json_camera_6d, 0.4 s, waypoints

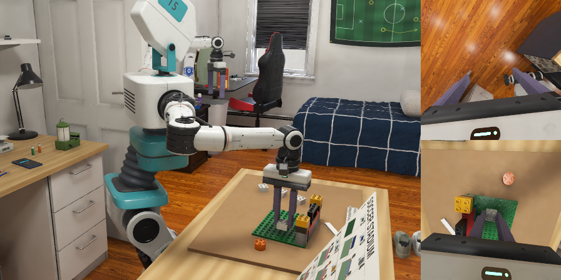R 216 242 1176, -1 96 28, -89 -14 44, 30. L 30 -242 2069, -1 96 28, 41 26 -87, 128. Base. Camera 610, 1 -96 -28
{"right": {"position": [0.216, 0.242, 1.176], "rotation": [-0.459, 0.243, -0.854, -0.888, -0.140, 0.437], "gripper": 0.030}, "left": {"position": [0.030, -0.242, 2.069], "rotation": [0.912, -0.102, 0.397, 0.410, 0.260, -0.875], "gripper": 0.128}, "base": [0.000, 0.000, 0.000]}

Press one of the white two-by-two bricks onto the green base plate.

{"right": {"position": [0.216, 0.246, 1.178], "rotation": [-0.460, 0.243, -0.854, -0.888, -0.140, 0.438], "gripper": 0.000}, "left": {"position": [0.030, -0.242, 2.070], "rotation": [0.912, -0.103, 0.397, 0.410, 0.259, -0.875], "gripper": 0.128}, "base": [0.000, 0.000, 0.000]}
